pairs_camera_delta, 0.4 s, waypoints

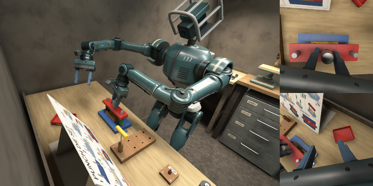R -313 -59 791, -10 98 -15, -99 -10 -5, 58. L -141 60 806, -35 85 39, -48 -53 70, 37. Base. Camera 594, 11 -86 -50

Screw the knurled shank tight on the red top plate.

R: position x=+0 y=+0 z=+0 | L: position x=+0 y=-2 z=+1 rotation rx=+7.3 ry=-1.1 rz=-16.3
